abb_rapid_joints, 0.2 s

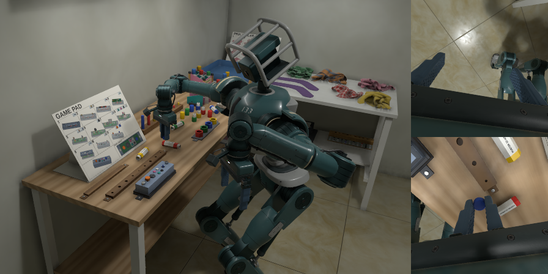R joints 81 61 -72 126 -87 102 43, 359 -236 101, -1 -1 -100, 37 -93 1, 19. L joints 149 80 -122 105 -74 113 -155, 352 432 237, 0 0 -100, 0 -100 0, 110. Torso joints 256. Base. Camera 775 1193 838, -35 -82 -44, -93 37 5
T_ROB_R: MoveAbsJ [81.3,61.2,-71.9,126.1,-87.1,101.5,42.9], vmax, fine, tool0;
T_ROB_R: g_MoveTo 18.9;
T_ROB_L: MoveAbsJ [148.7,80.2,-122.1,104.9,-74.2,112.6,-154.8], vmax, fine, tool0;
T_ROB_L: g_MoveTo 110.0;
Set_torso [255.7];
Set_base [0.0,0.0,0.0];

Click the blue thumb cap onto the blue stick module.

T_ROB_R: MoveAbsJ [82.1,49.6,-72.9,121.3,-88.5,102.7,43.4], vmax, fine, tool0;
T_ROB_R: g_MoveTo 0.3;
